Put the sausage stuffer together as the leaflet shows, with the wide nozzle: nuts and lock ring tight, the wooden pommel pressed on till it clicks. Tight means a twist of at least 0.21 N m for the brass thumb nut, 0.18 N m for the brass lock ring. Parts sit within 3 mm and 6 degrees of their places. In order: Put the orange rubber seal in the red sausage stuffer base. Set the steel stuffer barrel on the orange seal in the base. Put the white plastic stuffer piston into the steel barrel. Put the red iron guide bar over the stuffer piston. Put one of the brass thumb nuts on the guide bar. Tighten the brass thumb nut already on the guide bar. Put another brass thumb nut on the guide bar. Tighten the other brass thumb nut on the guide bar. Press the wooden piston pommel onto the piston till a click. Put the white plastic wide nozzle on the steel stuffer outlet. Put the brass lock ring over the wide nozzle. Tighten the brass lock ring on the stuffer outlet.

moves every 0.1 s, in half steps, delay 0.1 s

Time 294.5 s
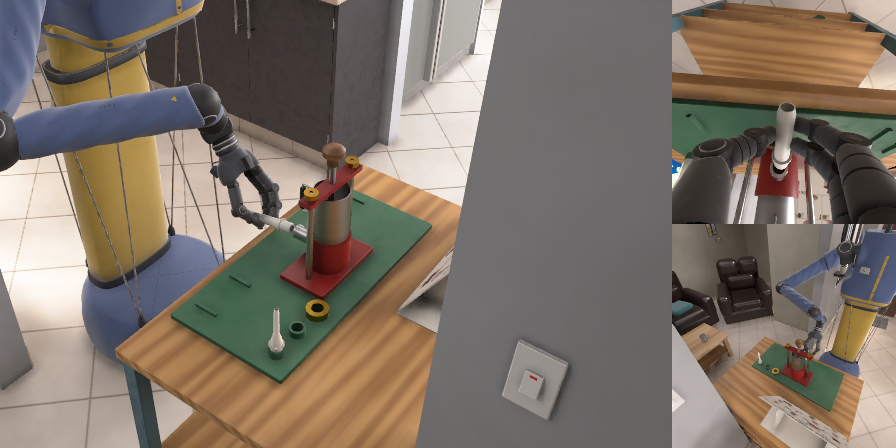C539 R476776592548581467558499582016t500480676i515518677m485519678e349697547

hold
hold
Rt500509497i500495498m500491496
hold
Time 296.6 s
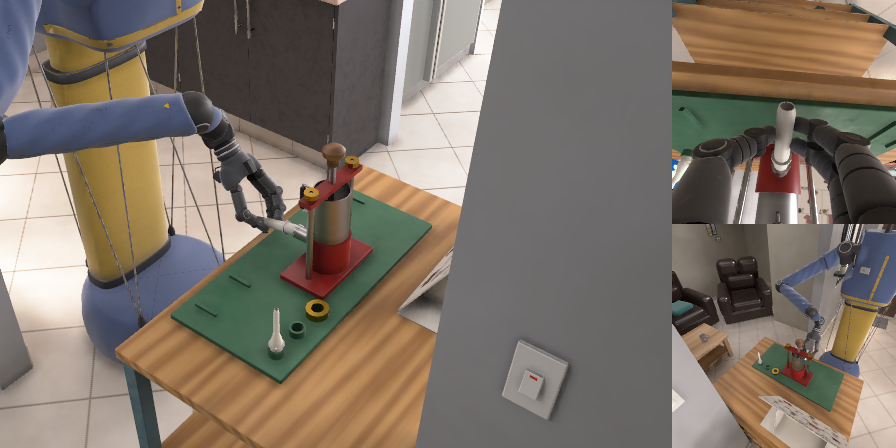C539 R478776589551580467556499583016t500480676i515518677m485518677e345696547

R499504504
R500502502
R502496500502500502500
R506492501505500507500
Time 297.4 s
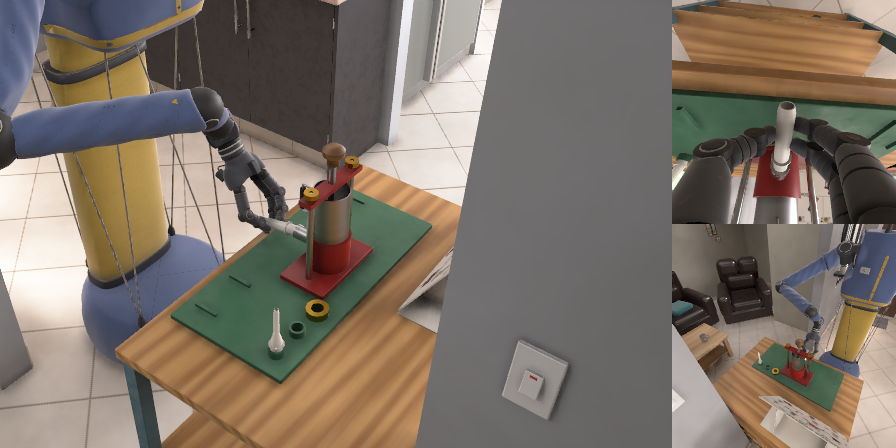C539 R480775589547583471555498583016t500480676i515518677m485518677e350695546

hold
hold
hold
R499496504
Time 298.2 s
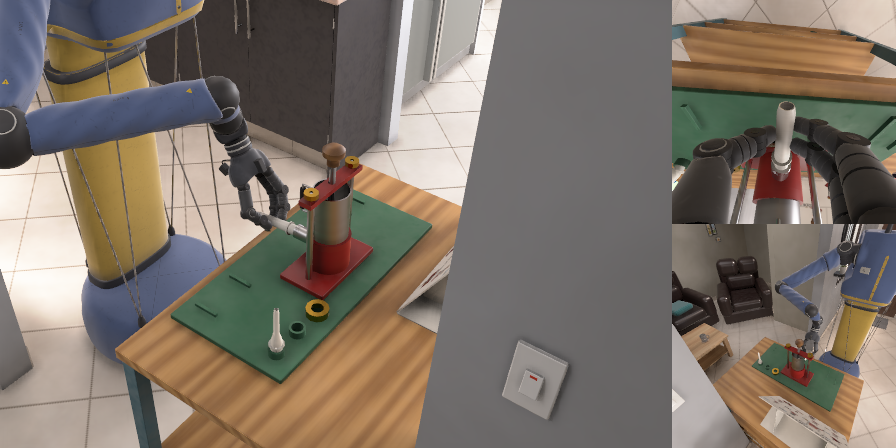C539 R481773588539589476556498583016t500480676i515518677m485518677e359693545

R511488494504502509500e529472489
R512490492503502507500e523470488
R513494494e512478490
R511496496e504478489
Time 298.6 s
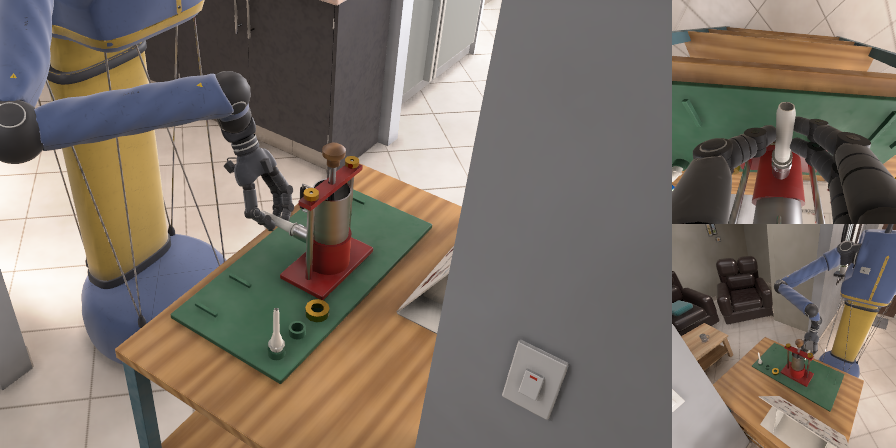C539 R483772586535591478556499583016t500480676i515518677m485519677e364687544

R509496496e505482493
Re499488494
hold
R502496500500500500500
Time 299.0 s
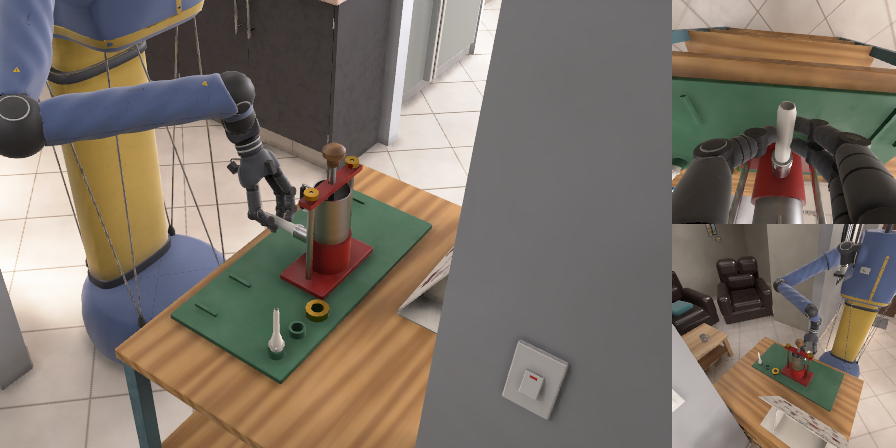C539 R484772585535591478556499583016t500480676i515518677m485519677e365685543

hold
Rt500506498m500494498
Rt500502500i500498500m500498500
Rt500499500i500501500m500501500
Rt500498500i500502500m500502500
Rt500497500i500503500m500503500
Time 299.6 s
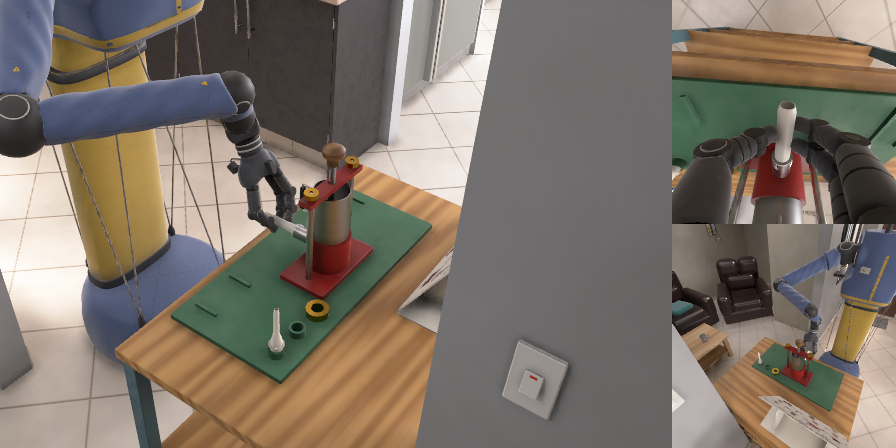C539 R484772585535591478556498583019t500479676i515519678m485520678e366684543

Rt500496500i500504500m500504500
Rt500489500i500511500m500511500
Ri500510500
Rt500493500i500508500
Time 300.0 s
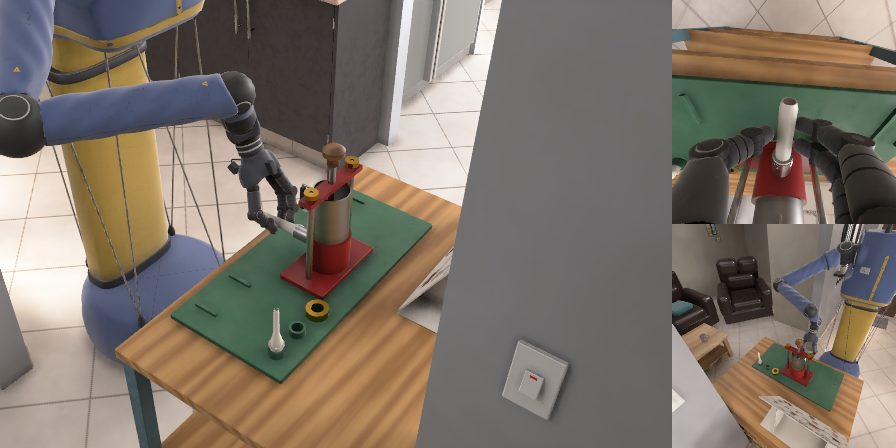C539 R484772585535591478556498583034t500471676i515527678m485528678e366685543

hold
hold
Rt500499500
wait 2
R500490502t500491500i500509500m500509500e493488493
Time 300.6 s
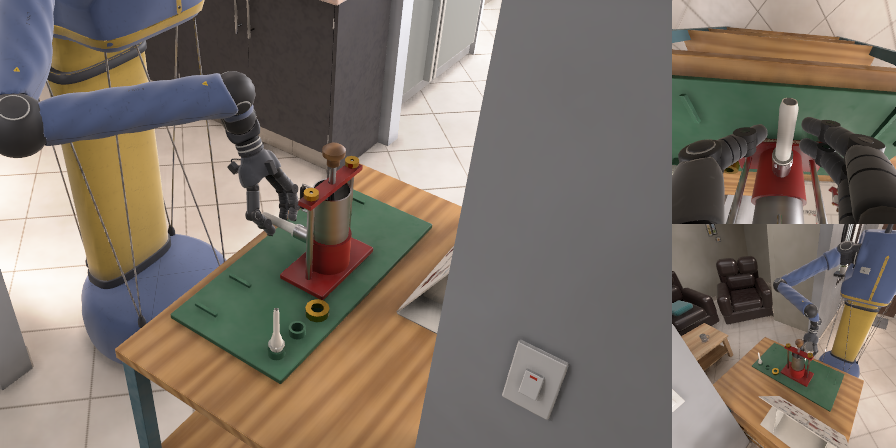C539 R484772585535591478556498583044t500466676i515532678m485532678e366685543

R500478502t500489500i500511500m500511500e502470488
R502454500502504500500e514442480
R505434497506510501500i500505500m500505500e523418476
R510410492510520502500e532418482
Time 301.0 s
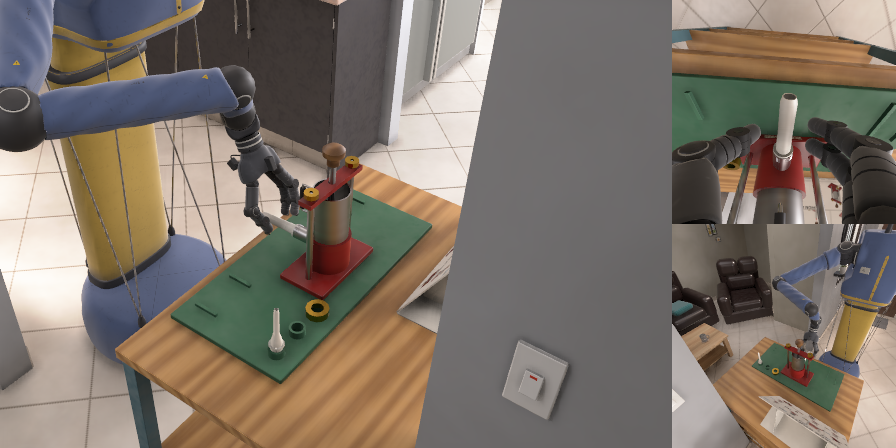C539 R485765585535591478558497581064t500456676i515542678m485542678e369673539

R512394488512528502500e529430485
R514392489514530503500e528442491
R514404489513528505500e528434491
R515408487513528505500e527412489
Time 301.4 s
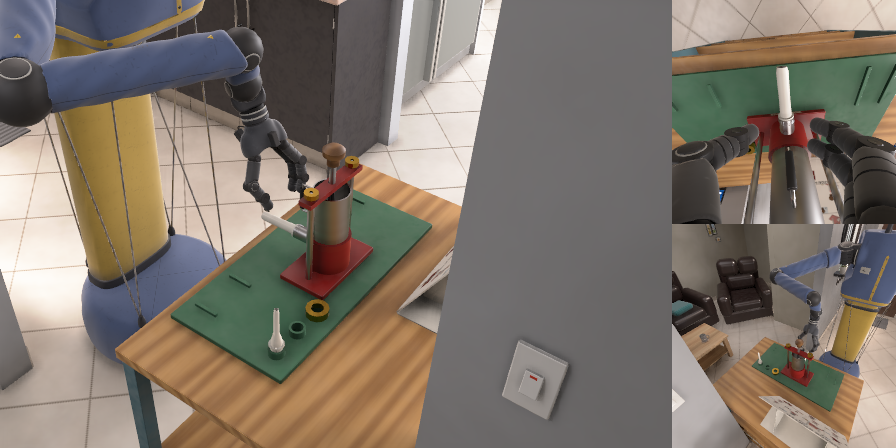C539 R487745582530593481572491569066t500455676i515543678m485543678e375659537

R515406487513530505500e523394488
R513402486513530505500e516390491
R513400486513530505500e515394497
R515398487513532505500
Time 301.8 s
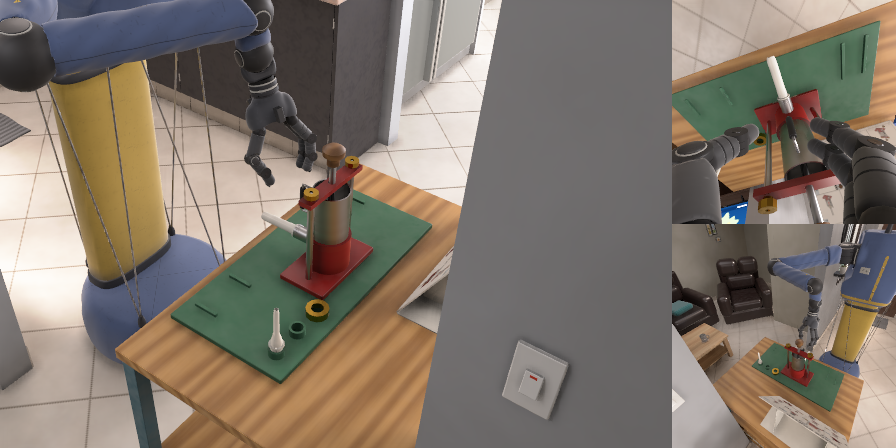C539 R490726579525596484585487551066t500455676i515543678m485543678e380636535

R515396487513532505500e515390507
R517394485513534505500e512384510
R521388477513538507500e515380517
R523404466513538507500e512388521
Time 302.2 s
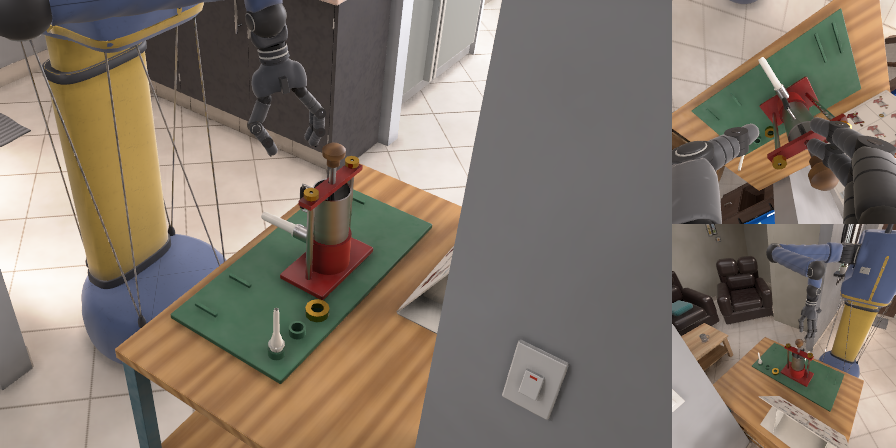C539 R493705575519598488595485527066t500455676i515543678m485543678e383612537

R529422446513540507500e510392524
R535450425511540508500e519406528
R541474404509540508500e532414535
R545490393509540508500e547420542
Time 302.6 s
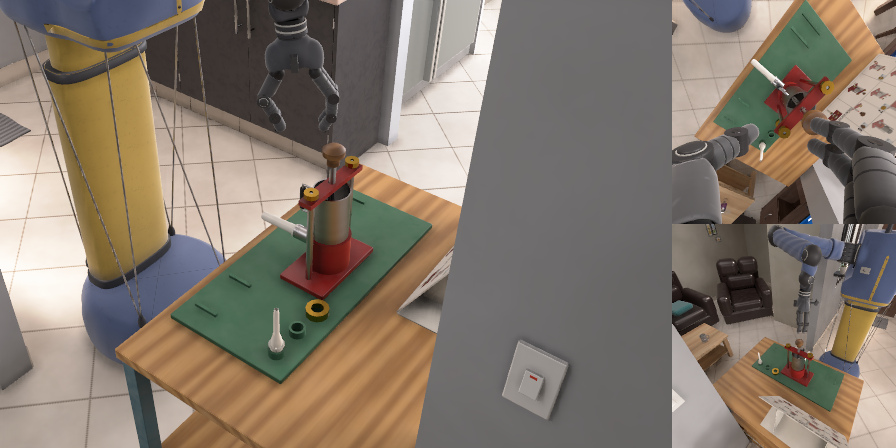C539 R500691562510599493599490498066t500455676i515543678m485543678e388591544

R546494385509542508500e561436544
R544498388507540507500e569476536
R540506396505536507500e571516524
R530530418503528505500e563540512
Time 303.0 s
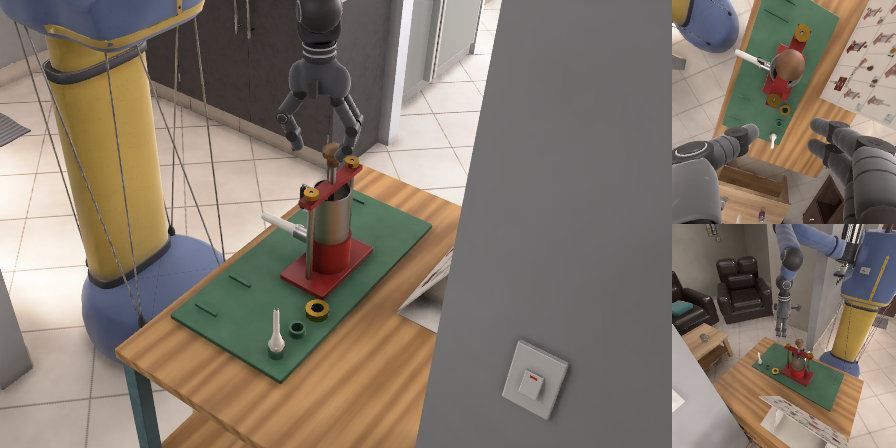C539 R509691537503600499595497468066t500455676i515543678m485543678e401583551

R519556443500518502500
R506588471498510502500
R496608491
R489622504498500500500
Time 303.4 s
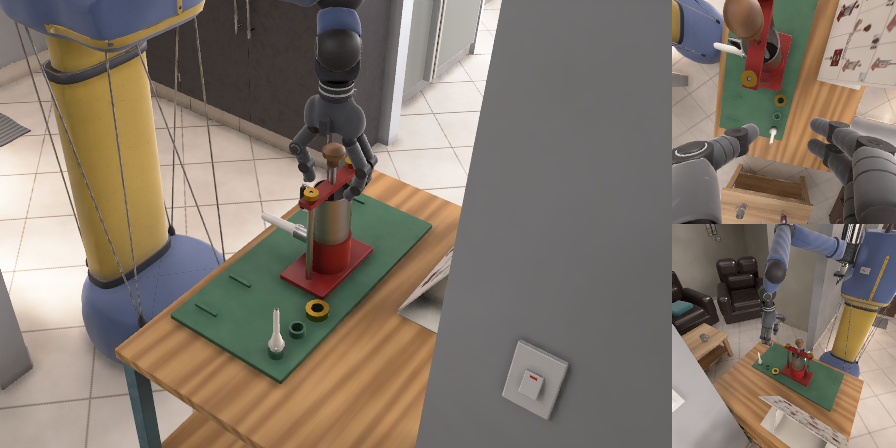C539 R512704526500600501590500456066t500455676i515543678m485543678e408594551

R489622506
R489622506
R489626506
R489626504e512582492
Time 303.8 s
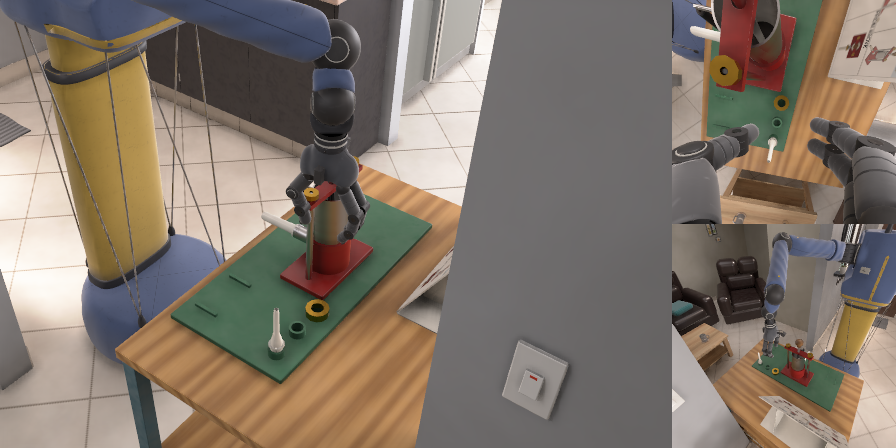C539 R511731526500600500590500456066t500455676i515543678m485543678e409610547

R489626504e513576496
R489622504e515578499
R491618506e516582501
R491606504e518576503
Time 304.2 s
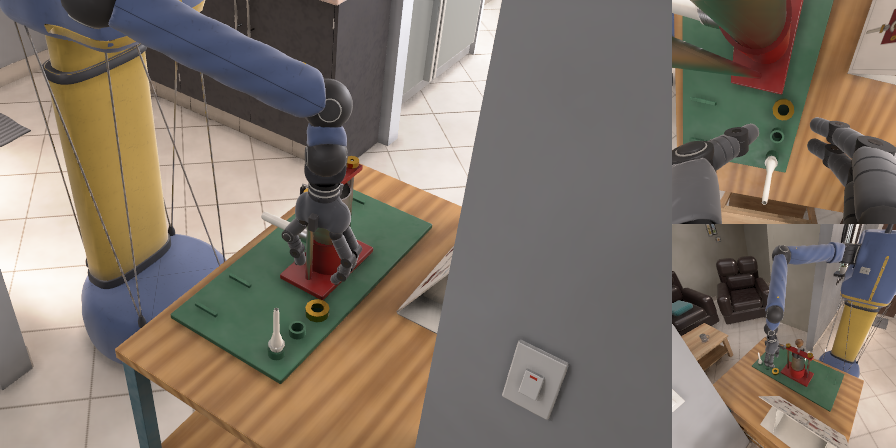C539 R509758526500600500590501456066t500455676i515543678m485543678e412626547

R493584503e517560507
R495552503
R497528506
R499510504
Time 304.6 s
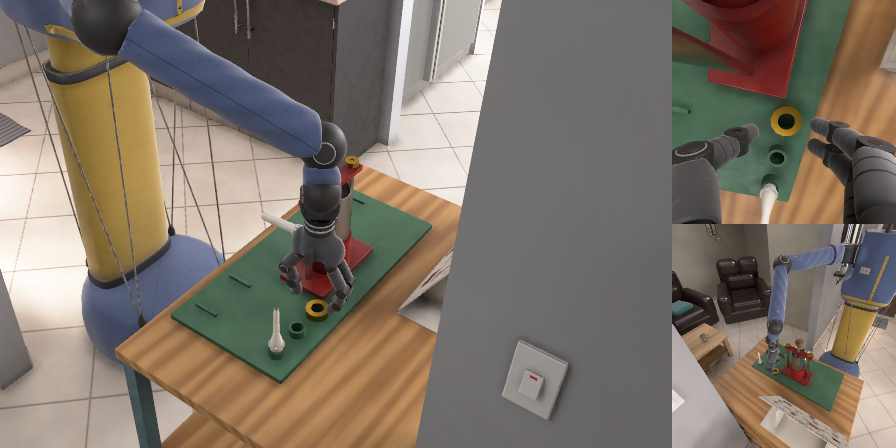C539 R508774526500600500590500456066t500455676i515543678m485543678e414634548

hold
hold
R501506504500500498500
R505516507
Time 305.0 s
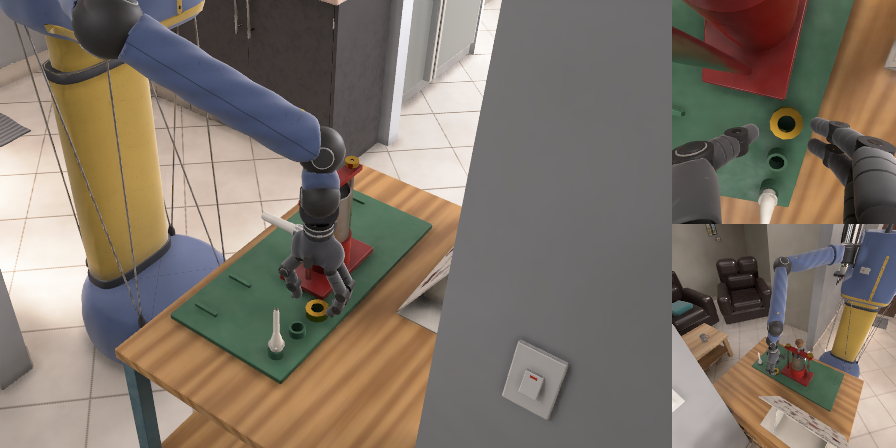C539 R508775526500600500590500456066t500455676i515543678m485543678e414635547

R505526507
R503526505500498498500
R499522504
R500512502
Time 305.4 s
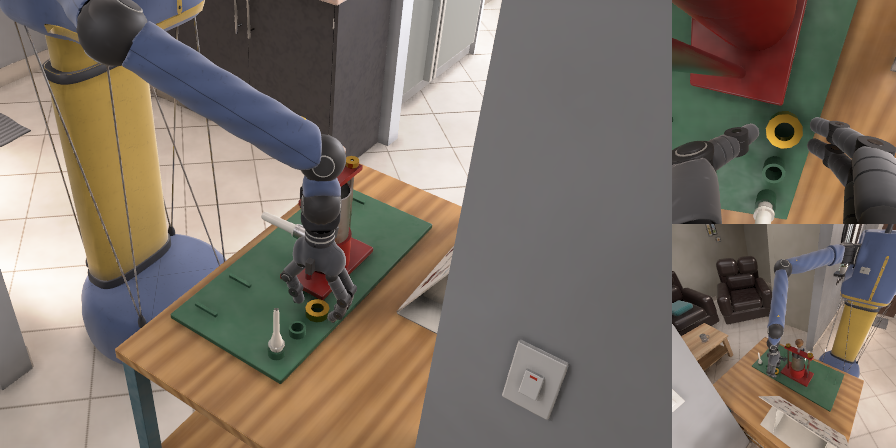C539 R509782526501600501590499457066t500455676i515543678m485543678e415639548

R499502504500500500500
R499498504
hold
hold
Rt500504500i500496500m500496500
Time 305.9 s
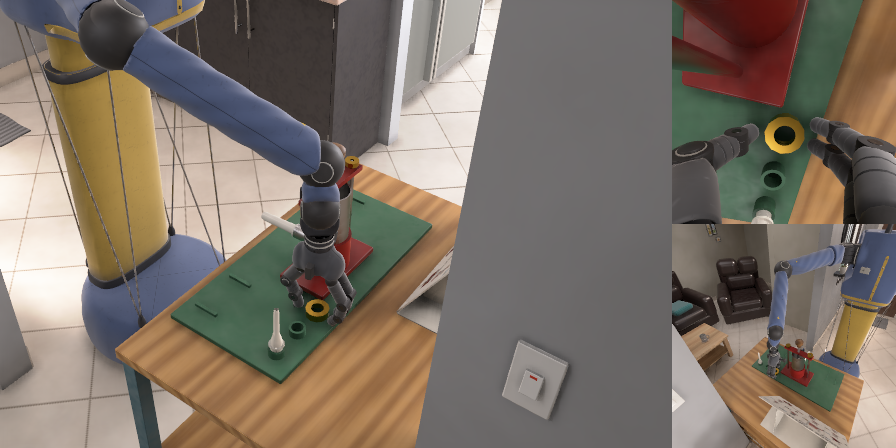C539 R509783526501600501590499457066t500455676i515543678m485543678e415640548

Rt500512500i500488500m500488500
Ri500488500
Rt500502500i500499500m500499500
Rt500506499i500496499m500495499
